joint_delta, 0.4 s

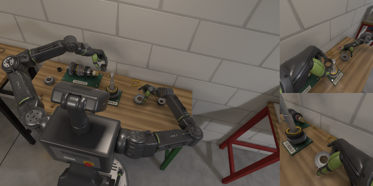R joints 61 62 -70 100 99 -43 12, 491 -188 845, -19 48 -86, 92 40 2, 67, tips 15 -9 124, 15 103 125, 6 44 74, -10 40 66, -22 39 60. L joints 100 48 -78 107 100 -60 48, 465 62 1076, -21 -47 -86, -91 41 0, 19, tips 15 -23 124, 15 -68 125, 6 -44 65, -10 -42 57, -22 -41 52. Torso joints 343. Base. Camera -280 -214 1895, 60 3 -80, 20 -97 12

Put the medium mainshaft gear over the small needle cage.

R499500498502497502503499t500500500i500500500m500500500l500500500 L489429467481442544549485t500491498i501508498m500500500r500500500l501500501 T498
